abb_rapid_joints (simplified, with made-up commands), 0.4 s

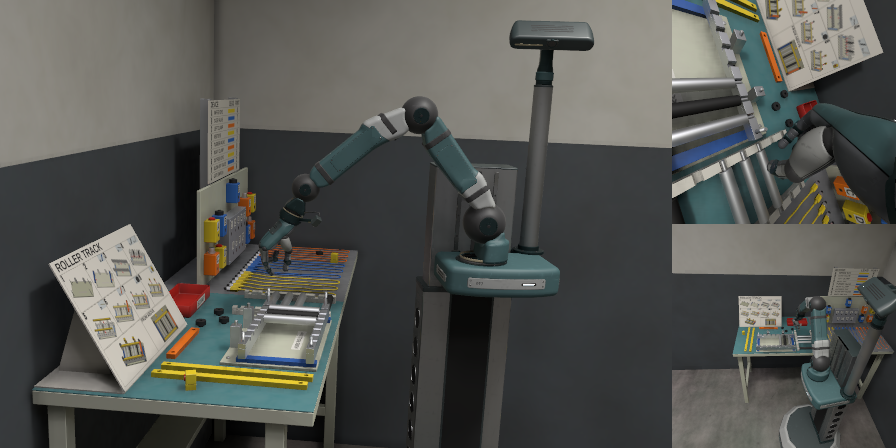R joints 93 28 103 23 -24, 29 -554 137, -24 16 -96, 27 -94 -22, 12, tips 15 28 124, 15 66 126, 6 43 74. Torso joints 645. Base. Camera 1882 -541 628, -98 7 -19, 7 100 4
MoveAbsJ [93.2,28.4,102.6,23.1,-24.0], v10, fine, tool0;
g_MoveTo 12.2;
Set_thumb [14.8,27.5,124.3];
Set_index [15.0,66.3,125.7];
Set_middle [5.8,43.2,73.7];
Set_torso [644.9];
Set_base [0.0,0.0,0.0];

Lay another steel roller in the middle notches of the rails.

MoveAbsJ [98.6,27.8,105.7,14.3,-13.0], v150, fine, tool0;
Set_thumb [14.6,27.6,124.3];
Set_index [14.7,66.0,125.7];
Set_middle [5.7,43.3,73.9];
